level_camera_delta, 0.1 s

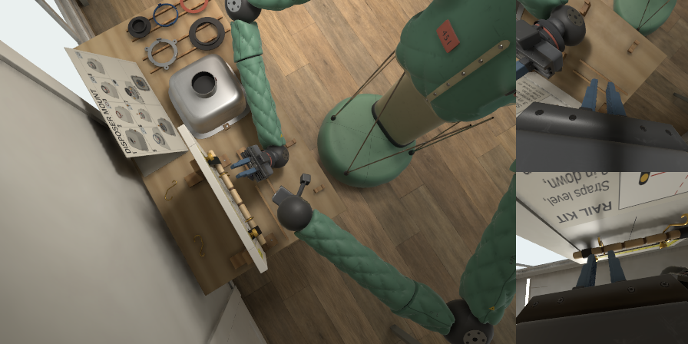R -72 1027 169, -61 -71 -36, 51 0 -86, 22. L 91 1060 87, 3 96 26, 80 13 -58, 17. Base. Camera 1261, -1 99 16, 100 1 0

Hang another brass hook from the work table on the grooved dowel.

R510504506500500500528 L500500500
